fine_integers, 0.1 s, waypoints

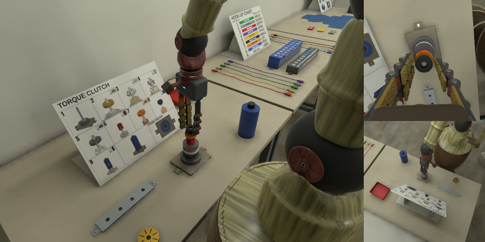R 414 -135 164, 0 0 -100, -98 22 0, 42. Base. Camera 31 339 638, 53 -60 -60, -76 -65 -2
41411,-13465,16416,-19646,24492,5,4189,0,0,0

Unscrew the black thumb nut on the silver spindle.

41421,-13476,16347,-13265,28467,5,4192,58,-49,0
